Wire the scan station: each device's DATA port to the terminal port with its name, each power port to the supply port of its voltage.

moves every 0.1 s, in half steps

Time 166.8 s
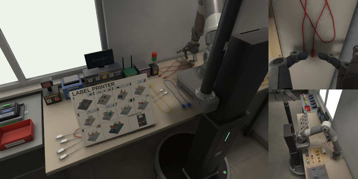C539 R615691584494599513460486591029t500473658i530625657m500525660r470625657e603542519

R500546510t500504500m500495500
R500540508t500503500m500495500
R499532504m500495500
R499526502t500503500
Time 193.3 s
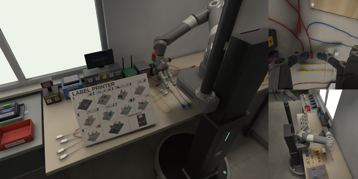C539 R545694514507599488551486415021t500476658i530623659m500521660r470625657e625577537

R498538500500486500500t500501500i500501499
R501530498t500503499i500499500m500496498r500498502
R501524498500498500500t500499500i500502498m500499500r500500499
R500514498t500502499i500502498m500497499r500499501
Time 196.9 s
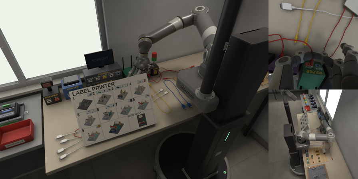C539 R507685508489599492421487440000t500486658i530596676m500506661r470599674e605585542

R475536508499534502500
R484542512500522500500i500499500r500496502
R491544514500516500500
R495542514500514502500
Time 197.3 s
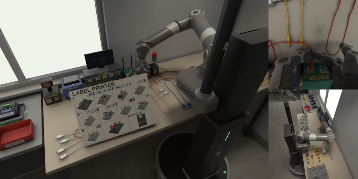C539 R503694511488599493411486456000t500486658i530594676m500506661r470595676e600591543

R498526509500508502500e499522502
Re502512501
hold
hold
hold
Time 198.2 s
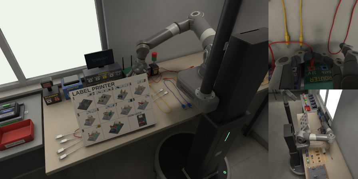C539 R502695513487599494411486457000t500486658i530595676m500506661r470595676e601593544

R496500507
R496504507
R496506507
R495504505
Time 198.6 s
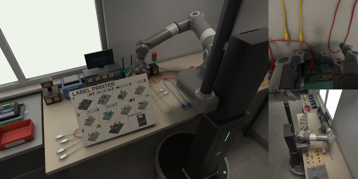C539 R502696515487599494411486457000t500486658i530595676m500506661r470595676e600594544

R497500505
R499496504502502500500
R499490504
R499488504502502501500
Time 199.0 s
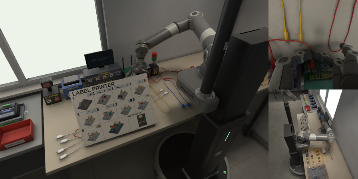C539 R501695515487599494410486458000t500486658i530595676m500506661r470595676e599593544

R497490507
R496490509502502501500
R493492514
R493496516
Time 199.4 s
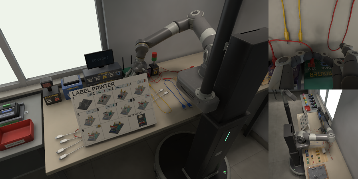C539 R501694516487599495410486459000t500486659i530595676m500507661r470595676e600592543

R494498518
R492496518
R492496520
R492498520
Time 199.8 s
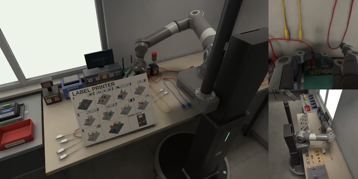C539 R500693517487599495410486459000t500486659i530595676m500507661r470595676e599592543

R491498525e498508500
R488498527
R488496527
R488496527
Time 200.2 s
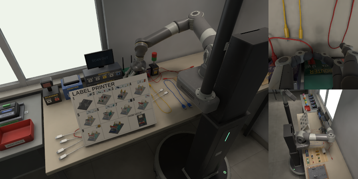C539 R500693518487599495410486458000t500486659i530595676m500507661r470595677e599593543

R499502502500500500500
R499500502500502500500
hold
hold
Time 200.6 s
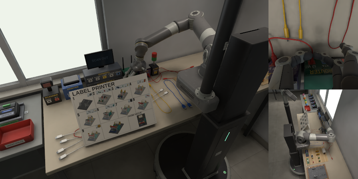C539 R500694518487599495410486458000t500486659i530595676m500507661r470595676e600593544

hold
hold
R499498504502502500500
R500498502
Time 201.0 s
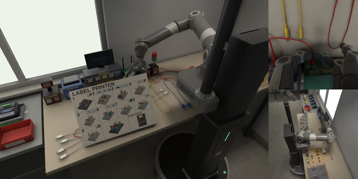C539 R500694518487599495410486458000t500486659i530595676m500507661r470595676e600592543

R500498500
R500498500500502500500t500504496i500508496m500494495r500505497
Rt500499498i500517491m500503498r500511494
Rt500496499i500526484m500509499r500522487
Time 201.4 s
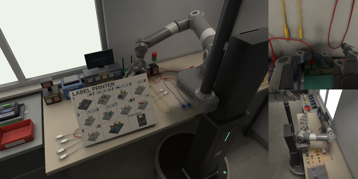C539 R500694518487599496410486458000t500485658i530602673m500508660r470598675e600592543

Rt500495499i500519487m500510499r500520488
Ri500514489m500508501r500517489
Ri500507494r500513490
Rt500499500m500501500r500512489
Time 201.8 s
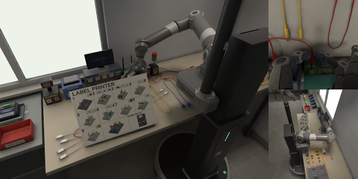C539 R500693518487599496410486458013t500481657i530623658m500517660r470620662e599592543

R503496497t500496500m500503500r500510490
R511484477500502500500t500495501m500505500r500510490
R519470457500504500500r500502498
R523462447500504500500r500497503e514480497
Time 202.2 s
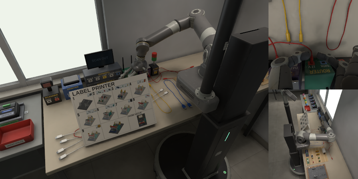C539 R502690513486599496409486460021t500477658i530624657m500521660r470631650e601589543

R523462447500504500500r500494506e514482497
R526464453t500499500r500496504e516478496
R535464457498506499500e521478495
R557466470498514499500e550478494
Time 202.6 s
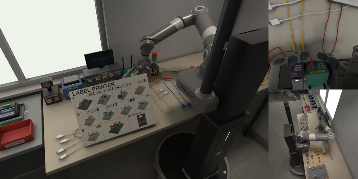C539 R508681502486599497408486463023t500476658i530624657m500522660r470625656e605584542

R577470488500524500500e578478490
R593480513500530500500e603484484
R601492536498532500500e619490474
R603498546498534499500e628492466
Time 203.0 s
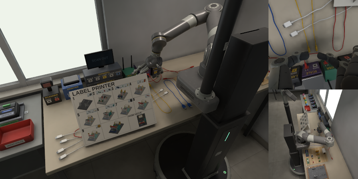C539 R528677504485599500402485484023t500476658i530624657m500522660r470625656e627581538

R606500547498534499500e625494454
R604500548500534498500e625492444
R604500548500534500500e619492431
R604498548500534500500e611490421
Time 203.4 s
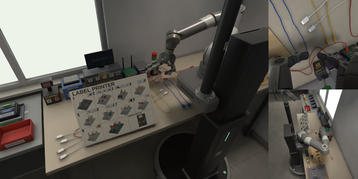C539 R551677515485599503402485510023t500476658i530624657m500522660r470625656e655580525

R604498548500534498500e600490417
R604500548500534498500e588490412
R604500548500534498500e579490408
R604498548500534498500e569494408
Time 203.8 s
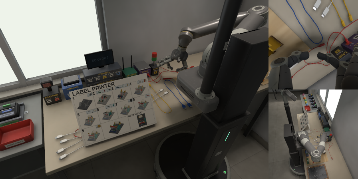C539 R575677525486599506408485536023t500476658i530624657m500522660r470625656e677578504

R601498546501534498500e558496413
R602500548501534498500e548496417
R604500548500534498500e539496421
R603498546500534500500e530496425
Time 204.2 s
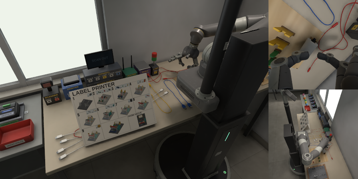C539 R598676536488599509420485558023t500476658i530624657m500522660r470625656e689578485

R602498548500534500500e524498435
R601502553500536498500e519504450
R593506556500536498500
R562514555500528498500
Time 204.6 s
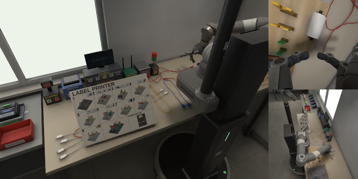C539 R620677547490599511439485578023t500476658i530624657m500522660r470625656e693579473

R529520553501518498500
R506524550501510498500
R492526545502506500500e492524543
R485526541502504500500e490528545
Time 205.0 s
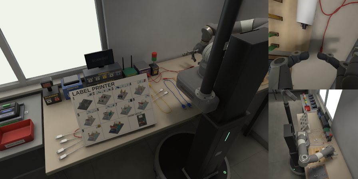C539 R623682558492599512447485584023t500476658i530624657m500522660r470625656e692583480

R482526539502504500500
R480526539500504500500
R484524537500504500500
R491514523
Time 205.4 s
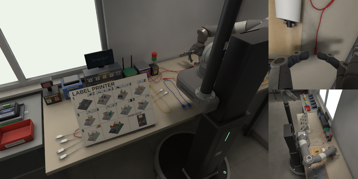C539 R619688567493599512450486585023t500476658i530624657m500522660r470625657e689587490

hold
R500498498502500500500
hold
R498504500t500501500
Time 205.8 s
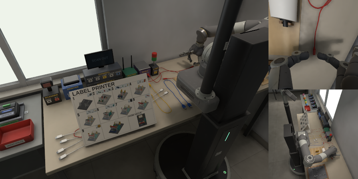C539 R619688568493599513450485585023t500476658i530624657m500522660r470625657e688587491

R494524501500498500500t500502499i500499501m500497498r500498502
R491542504t500504500i500501500m500496500r500500501e499530515
R491544506500498500500t500501499i500500501m500498499e499536515
R495536503t500502499i500496503m500496499r500497502
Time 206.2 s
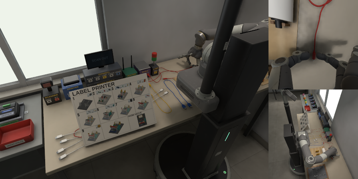C539 R618696568493599512449485585018t500478658i530625657m500519660r470625657e688593494

R497528503t500499500i500499500m500499500r500499500
R497524503t500501499i500499501m500497499r500500499
R499514502t500502501i500503498m500500501r500505495
Rt500501500i500501499m500498500r500505495
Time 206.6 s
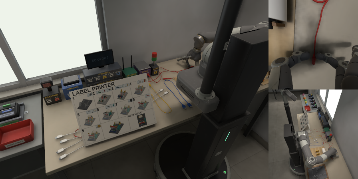C539 R617701569493599513449485585015t500479657i530623658m500517659r470618662e687596496

Rt500501501i500501499m500500501r500506494
Rt500501500i500499501m500498500r500505495
Rt500503501i500501499m500498501r500506494
Rt500505500m500496500
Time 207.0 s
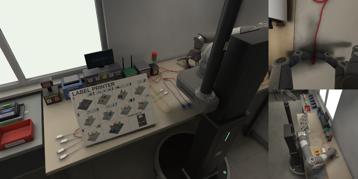C539 R617701569493599513449485585011t500481658i530624658m500516660r470619662e687595496

Rm500496500
Rt500505500m500495500
Rt500504500m500496500r500506495
Rt500504500m500495500
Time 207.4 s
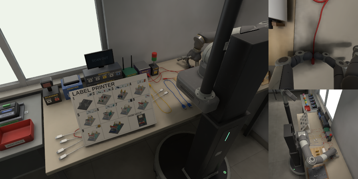C539 R617701569493599513449485585001t500486658i530624657m500511660r470621661e687595496

Rt500504500m500496500
Rt500504500
Rt500501499i500500501m500498499
Rt500503497i500495504m500493496r500497502
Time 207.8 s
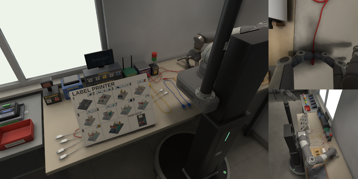C539 R617701569493599513449485585000t500488658i530625657m500509661r470624657e687595496

Rt500505496i500493506m500490494r500493506
Ri500490509m500491495r500492506
Ri500493505r500492506
R500494498i500495504r500492506
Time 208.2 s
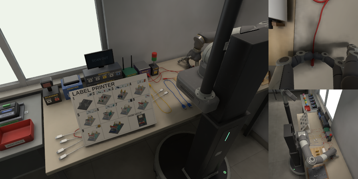C539 R617700569493599513449485585000t500488658i530612667m500508660r470615665e687595496

R490472494i500494504m500491495r500492505
R481446488i500493504r500492505
R474434486i500495503r500492505e498464492
R476434487i500495503r500492505e498470492
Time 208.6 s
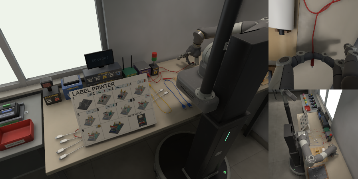C539 R613689566493599513449485585000t500488658i530605671m500508660r470606671e687589494

R476436487i500495503r500492505
R476436487r500492504
R476436487
R476434487e491468496
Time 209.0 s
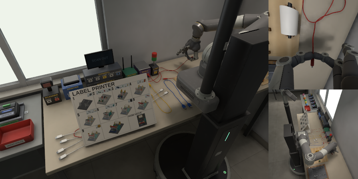C539 R608674564493599513449485585000t500488658i530601674m500508660r470597675e685581493

R476434487i500499500r500497501e492470494
R474436487e492468494
R474436487i500499500e492468494
R476436487i500497501e490468494
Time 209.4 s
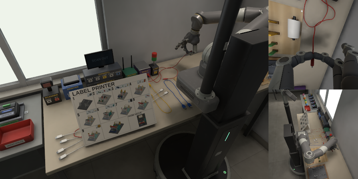C539 R602660561493599513449485585000t500488658i530599674m500508660r470594676e683574491

R476436487e488468494
R474436486i500496502e489470496
R467440483
R458446479500498500500
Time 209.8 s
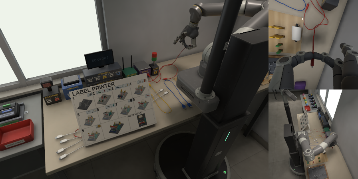C539 R596646557493599513449485585000t500488658i530595676m500508660r470594676e681566491

R442458470500490500500
R428468463500482500500e475488526
R418486457500478502500e472498537
R411504453500474502500e466502549
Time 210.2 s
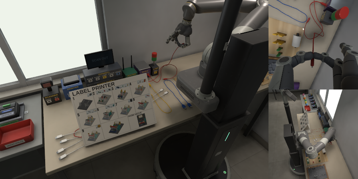C539 R579640549491599513437484576000t500488658i530595676m500508660r470594676e675563496

R407514454500472502500e460504557
R405520452499474502500e452506560
R407520452499476502500e447506562
R409520452500474502500e440506561
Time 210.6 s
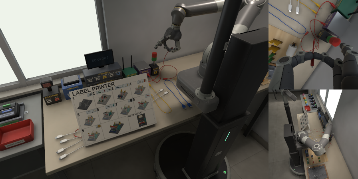C539 R558645538488599510423484562000t500488658i530595676m500508660r470594676e664563510

R409520453500474502500e434506561
R407518454500474502500e427506558
R407518454500474502500e421508556
R407520452500474502500e416510553
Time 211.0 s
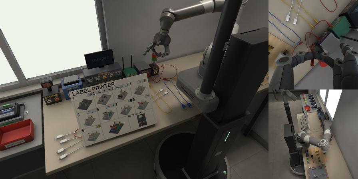C539 R537649528486599508412484546000t500488658i530595676m500508660r470594676e647564523

R407524454501470504500e415514549
R410530457501464504500e414518545
R412536459501450504500e415526540
R413544461501438504500e418536538
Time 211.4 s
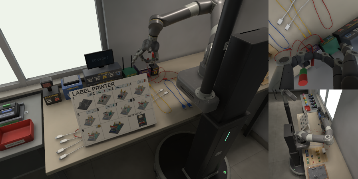C539 R517656518483598504403482514000t500488658i530595676m500508660r470594676e626567533

R415548462499432504500e417538532
R418550464499434504500e418540527
R417550462501454504500e411544523
R417550460500478502500
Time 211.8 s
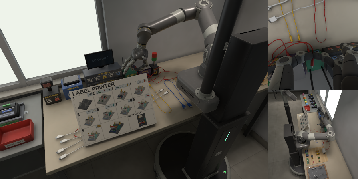C539 R498668509481598496405481475000t500488658i530595676m500508660r470594676e606576539

R418550456500490502500
R418550456500494502500e403536500
R420548455500496502500e406540495
R420548455500496502500e407540489
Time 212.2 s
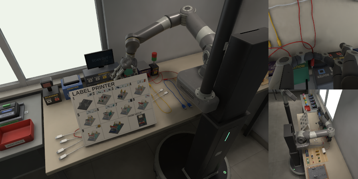C539 R480679499482598495406481470000t500488658i530595676m500508660r470594676e583584539

R418548456501496504500e412538484
R418548457501496504500e415542479
R427550468500494502500
R436548480499492502500
